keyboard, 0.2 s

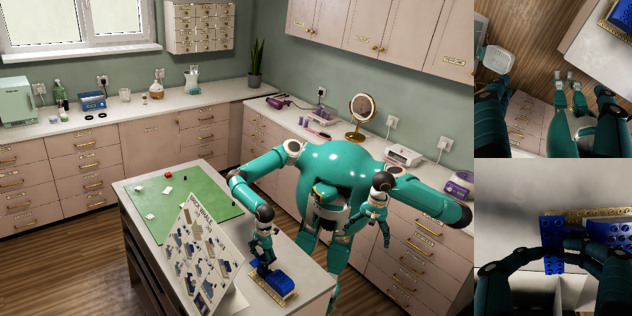R 146 1036 977, 1 100 -3, 64 -2 -76, 25, tips 0 -21 129, 12 21 130, -12 21 130. L 512 840 929, 0 100 0, -89 0 46, 126, tips 0 75 145, 12 -74 147, -12 -74 147. Base. Camera 1105, 3 50 86, 100 -5 0

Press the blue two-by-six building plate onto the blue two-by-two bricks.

R> f7 x15
